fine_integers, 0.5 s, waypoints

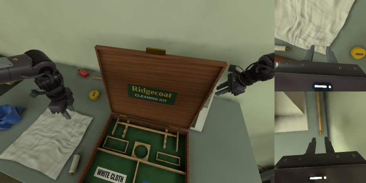R 636 -444 111, 32 36 -88, 92 -32 20, 26. L 494 323 102, 0 0 -100, 100 0 0, 36. Base. Head 0 46. Camera 137 -1 621, 69 0 -72, 0 -100 0
63616,-44428,11076,-23672,-17654,-7361,2599,49396,32263,10243,-22203,-22179,-13,3603,0,0,0,14,7985

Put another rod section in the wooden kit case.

67383,-40149,1509,-23665,-17653,-7357,2599,49359,32310,10254,-22212,-22190,8,3603,8,-12,-1,-12,7983
